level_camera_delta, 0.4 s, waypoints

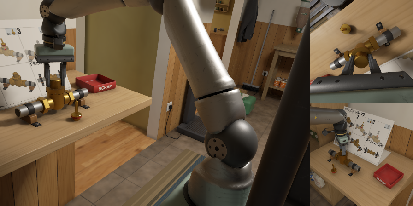R -292 308 823, 0 100 0, -85 0 -52, 35. Camera 1297, 5 38 92, 99 -12 0

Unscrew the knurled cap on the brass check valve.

R500501500500445500511
